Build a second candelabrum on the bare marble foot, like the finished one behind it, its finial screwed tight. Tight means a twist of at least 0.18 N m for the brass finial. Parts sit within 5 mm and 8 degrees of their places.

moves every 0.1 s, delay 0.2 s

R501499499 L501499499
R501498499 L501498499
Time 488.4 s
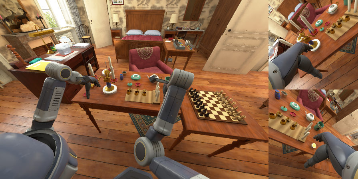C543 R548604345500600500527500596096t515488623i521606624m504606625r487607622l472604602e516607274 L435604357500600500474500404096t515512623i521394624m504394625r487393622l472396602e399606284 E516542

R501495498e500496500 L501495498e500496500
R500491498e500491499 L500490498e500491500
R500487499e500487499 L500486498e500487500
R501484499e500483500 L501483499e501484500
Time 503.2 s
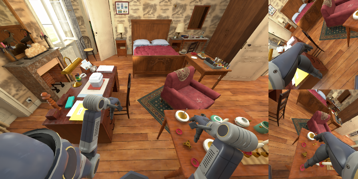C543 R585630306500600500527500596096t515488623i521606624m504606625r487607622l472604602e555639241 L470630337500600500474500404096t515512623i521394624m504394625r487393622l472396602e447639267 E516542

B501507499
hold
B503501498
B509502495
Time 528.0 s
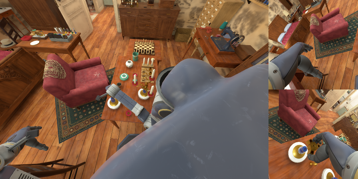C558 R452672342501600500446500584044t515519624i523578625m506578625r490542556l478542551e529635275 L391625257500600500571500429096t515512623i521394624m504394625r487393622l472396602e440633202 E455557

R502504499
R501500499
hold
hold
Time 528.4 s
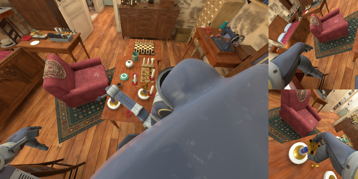C558 R451674342500600500446500584044t515519624i523578625m506578625r490542556l478542551e529635275 L390625257500600500571500429096t515512623i521394624m504394625r487393622l472396602e440633202 E455557

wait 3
R501500499
R501502499
R501503499
R501504499
R501504499
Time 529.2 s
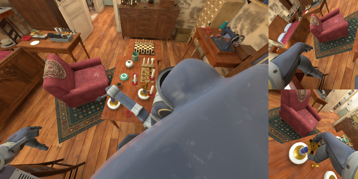C558 R451675342500600500446500584044t515519624i523578625m506578625r490542556l478542551e529635275 L390625257500600500571500429096t515512623i521394624m504394625r487393622l472396602e440633202 E455557

R501504499
R501504499
R501504499
R501504500
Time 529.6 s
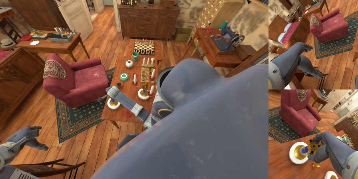C558 R451678342500600500446500584044t515519624i523578625m506578625r490542556l478542551e530635275 L390625257500600500571500429096t515512623i521394624m504394625r487393622l472396602e440633202 E455557

R501504500
R501503500
R501504499
R501504499
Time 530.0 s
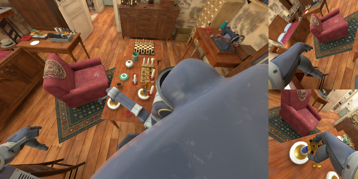C558 R451680342500600500446500584044t515519624i523578625m506578625r490542556l478542551e530635275 L390625257500600500571500429096t515512623i521394624m504394625r487393622l472396602e440633202 E455557

R501504499
R501504499
R501504499
R501504500
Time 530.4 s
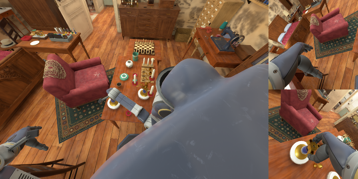C558 R451683342500600500446500584044t515519624i523578625m506578625r490542556l478542551e530635275 L390625257500600500571500429096t515512623i521394624m504394625r487393622l472396602e440633202 E455557

R501504500
R501503500
R501503499
R501503499
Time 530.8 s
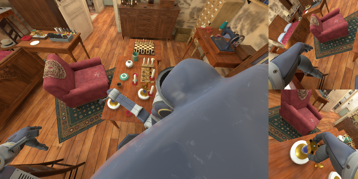C558 R451685342500600500446500584044t515519624i523578625m506578625r490542556l478542551e530635275 L390625257500600500571500429096t515512623i521394624m504394625r487393622l472396602e440633202 E455557

hold
Rt503528492i499484497m500486497r500501500
hold
hold
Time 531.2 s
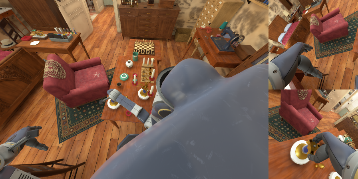C558 R451686342500600500446500584044t515519624i523578625m506578625r490542556l478542551e530635275 L390625257500600500571500429096t515512623i521394624m504394625r487393622l472396602e440633203 E455557

Rt501515498i499492499m500493499
R501499499t500501500i499500500m499500500r500499500
Rt500499500i500502500m500501500
Rt500498500i500503500m500503500
Rt500497500i500504500m500504500
Rt500491500i500507500m500508500r500499502l500499501
Rm500506500r500499506l501497503
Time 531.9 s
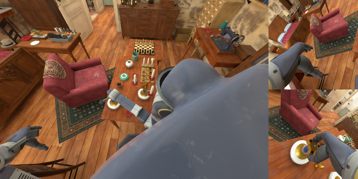C558 R451686342500600500446500584050t515516624i524580625m506581625r490542556l478542551e530635275 L390625257500600500571500429096t515512623i521394624m504394625r487393622l472396602e440633202 E455557

Ri500503500m500502500l500499504
R501498500t500498500l500499503
R501492500r500500502l500501504
R501485499t500505500i500496500m500496500r500500504l501499505
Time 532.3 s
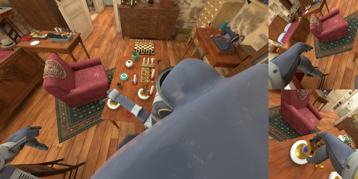C558 R451686342500600500446500584064t515507624i524586625m506586626r490540562l478540554e530635275 L390625257500600500571500429096t515512623i521394624m504394625r487393622l472396602e440633202 E455557

R501479499t500511500i500489500m500489500
R502475500t501507500i500497500m500496499r500500502l501499501
R507476502500502500500t500501500i500498500m500498500r500500501l500500501
R514481505500504500500t500503500i500496500m500497500
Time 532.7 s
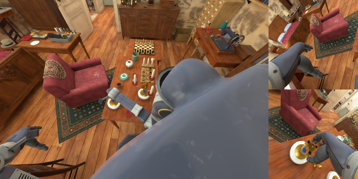C558 R451679342500600500446500584050t515514625i524579626m506579626r490540565l479539559e530635275 L390625257500600500571500429096t515512623i521394624m504394625r487393622l472396602e440633202 E455557

R523490509500505500500t500507499m500495499r500500499l500500499
R531499512500505500500t501519497i499490499m500490498r500500497l500500497
R537506514500506500500t500502500i500498500m500499500r500500501l501500500
R540512515500507500500t500491501i500506500m500506501r500500502l500500501
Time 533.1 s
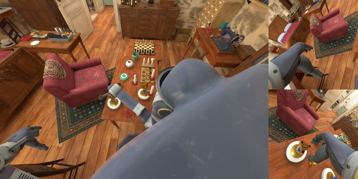C558 R459672345500600500451500587041t515520624i524575626m506575625r490540565l479539559e533635273 L390625257500600500571500429096t515512623i521394624m504394625r487393622l472396602e440633202 E455557

R540519515500508500500t499481501i501514500m500514501r500500502
R535523514500507500500
R527526510500506499500
R519527507500506500500
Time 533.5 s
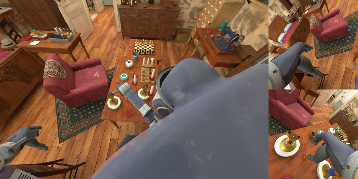C558 R475679352500600500461500592055t515512624i524582625m506582625r490540566l478539559e539634269 L390625257500600500571500429096t515512623i521394624m504394625r487393622l472396602e440633202 E455557

R511524504501505500500m500501500
R505520501501503500500
R502515499500502500500
R501511499
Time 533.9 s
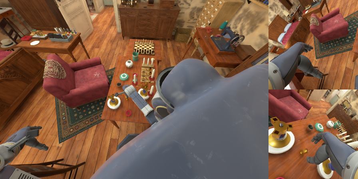C558 R483690355500600500468500595063t515508624i524585625m506586625r490540566l478539559e539634268 L390625257500600500571500429096t515512623i521394624m504394625r487393622l472396602e440633202 E455557

hold
R501501499
hold
hold
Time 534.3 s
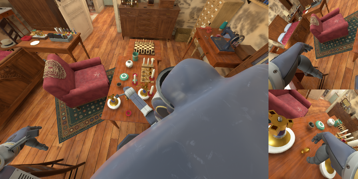C558 R483694355500600500469500595063t515508624i524585625m506586625r490540566l478539559e539634268 L390625257500600500571500429096t515512623i521394624m504394625r487393622l472396602e440633202 E455557

R500499500
hold
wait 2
R500507500t500506500i500494500m500492500
R500514500m500489500
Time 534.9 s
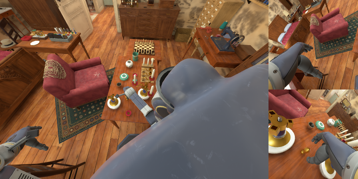C558 R483694355500600500469500595063t515508624i524585625m506586625r490540566l478539559e539634268 L390625257500600500571500429096t515512623i521394624m504394625r487393622l472396602e440633202 E455557

R500517500t500506500i500495500m500495500
R500518500t500504500i500495500m500496500
R500516499t500504500i500495500
R501512499t500508500i500495500m500495500
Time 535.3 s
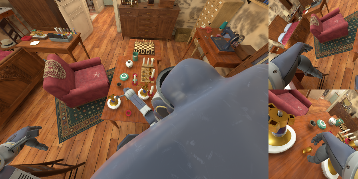C558 R482702355500600500469500595049t515514624i524579625m506578625r490540566l478539559e538634269 L390625257500600500571500429096t515512623i521394624m504394625r487393622l472396602e440633202 E455557

R501508499t500509500i500495500m500495500
R501505500t500504500i500495500m500495500
R501503500t500503500i500495500m500496500
Ri499499500m500499500
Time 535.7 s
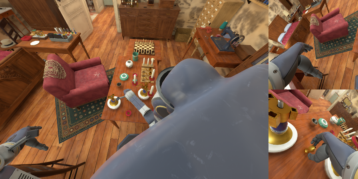C558 R482706355500600500469500595034t515523624i524572625m506571625r490540566l478539559e537634270 L390625257500600500571500429096t515512623i521394624m504394625r487393622l472396602e440633202 E455557

Rt501511498i499496499m500495498r500500498l501500499
Rt500504500i500496500m500495500r500500499l501500500
Rt500503500r500500501
Rt500496501i500497501m500497501r500500501l500500501
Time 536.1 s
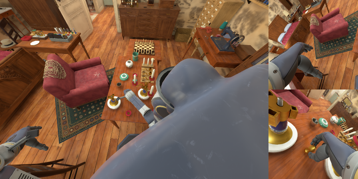C558 R483706355500600500469500595024t515529623i523567625m506567624r490540565l479539559e537634270 L390625257500600500571500429096t515512623i521394624m504394625r487393622l472396602e440633202 E455557

Ri500496500m500501500
Ri500495500m500501500
Rt500501500i500499500m500499500
Rt501512497i499495498m500494498r500500498l500500499
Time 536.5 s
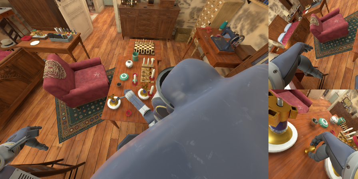C558 R483706355500600500469500595025t515525624i524564626m506566625r490540566l479539560e537634270 L390625257500600500571500429096t515512623i521394624m504394625r487393622l472396602e440633202 E455557

Rt501518495i499493497m500491497r500500497l501500497
Rt501512497i499494498m500495498r500500497
Rt501514497i499492498m500494498r500500497l501500497
Rt502516495i498491497m500493497r500500497
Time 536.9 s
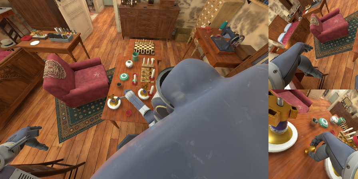C558 R483706355500600500469500595020t515528624i524563625m506563625r490540563l479539557e537634270 L390625257500600500571500429096t515512623i521394624m504394625r487393622l472396602e440633202 E455557

Rt502518495i498490497m499492497r500500497l500500498
Rt502519495i498489497m499491497r500500497l500500498
R501498499l500501498
R501494499r500501497l500501498
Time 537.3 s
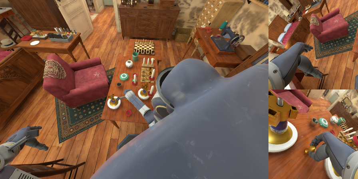C558 R483706355500600500469500595019t515528624i524563625m506562625r490540560l479539555e537634270 L390625257500600500571500429096t515512623i521394624m504394625r487393622l472396602e440633202 E455557

R500490499
R500488499500497500500t502519494l500501498
R500486498500494500500
R500484497500490500500t502521493i498488496m500490496r499501499l500501499
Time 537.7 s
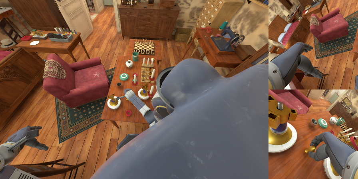C558 R482703355500600500467500595019t515528624i524563625m506562625r490541557l479540552e537634269 L390625257500600500571500429096t515512623i521394624m504394625r487393622l472396602e440633202 E455557

R499482495500487500500t502524491i498487495m500489495l500501499
R499480493500485500500t503527490i498485495m500488495r500501499
R498479490500483500500r500502499
R496479489500482500500
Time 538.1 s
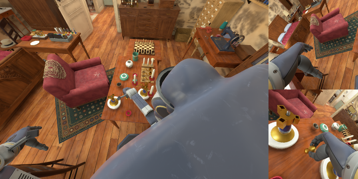C558 R482695353500600500450500587018t515529624i524562625m506562625r490542556l478542551e540634267 L390625257500600500571500429096t515512623i521394624m504394625r487393622l472396602e440633202 E455557

R495479488500481500500
R494479488500481500500
R493480488500482500500
R492480489500482500500
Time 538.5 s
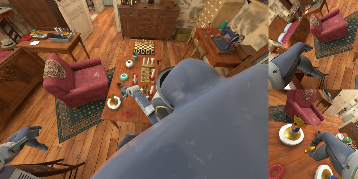C558 R480686348500600500428500569018t515529624i525562625m506562625r490543556l478542551e541634267 L390625257500600500571500429096t515512623i521394624m504394625r487393622l472396602e440633202 E455557

R492480489500482500500
R491480489500482500500
R491480490500482500500
R490480491499482500500
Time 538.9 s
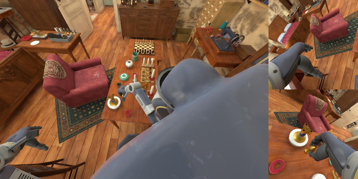C558 R476678344500600500412500547018t515529624i525562625m506562625r490543556l478542551e539634268 L390625257500600500571500429096t515512623i521394624m504394625r487393622l472396602e440633202 E455557

R488481492499482500500
R487481493500482501500
R487481494500482500500
R486482496500482500500
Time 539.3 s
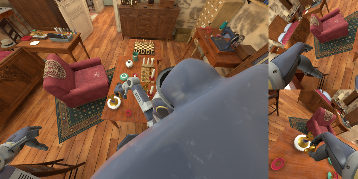C558 R470669340500600500402500520018t515529624i525562625m506562625r490543556l478542551e532635272 L390625257500600500571500429096t515512623i521394624m504394625r487393622l472396602e440633202 E455557

R485483497500482500500e470498516
R483483498500482500500
R482484500499482500500
R482486503499483500500
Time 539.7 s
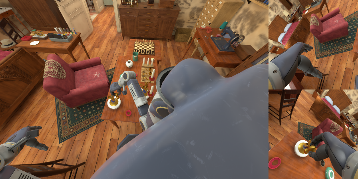C558 R463662339500600500400500492018t515529624i525562625m506562625r490543556l478542551e520634279 L390625257500600500571500429096t515512623i521394624m504394625r487393622l472396602e440633202 E455557

R481489505500483500500
R481495507500483500500
R483500508500484500500
R488505507500486500500
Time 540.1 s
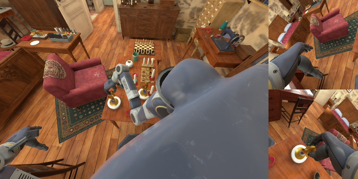C558 R454658341500600500406500466018t515529624i525562625m506562625r490543556l478542551e507630289 L390625257500600500571500429096t515512623i521394624m504394625r487393622l472396602e440633202 E455557

R493508504501488500500
R497509502501491501500
R500509500500493501500
R501508499
